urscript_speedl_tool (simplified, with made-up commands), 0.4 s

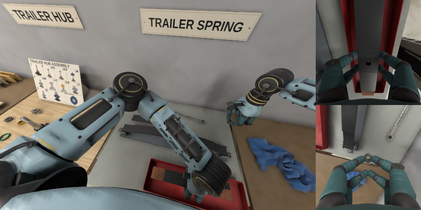R 357 421 267, 0 100 0, -5 0 100, 12, tips 18 -14 130, 19 14 130, -19 5 127, -19 -7 128. L 133 531 40, 0 100 0, -23 0 -97, 38, tips 19 27 130, 19 -27 131, -19 -27 131, -19 27 131. Base. Camera 612, 0 76 65, 100 0 0

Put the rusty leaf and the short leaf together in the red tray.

right: speedl(in_tool([0.001, 0.001, 0.000, 0.00, 0.00, 0.00]), a=5)
right: rq_move(255)
right: set_thumb([0.000, 0.000, 0.000])
right: set_index([0.000, 0.000, 0.000])
right: set_middle([0.000, 0.000, 0.000])
right: set_ring([0.000, 0.000, 0.000])
left: speedl(in_tool([0.003, -0.001, 0.036, 0.00, 0.00, 0.00]), a=5)
left: rq_move(202)
left: set_thumb([0.000, 0.000, 0.000])
left: set_index([0.000, 0.000, 0.000])
left: set_middle([0.000, 0.000, 0.000])
left: set_ring([0.000, 0.000, 0.000])
set_base([0.000, 0.000, 0.000])
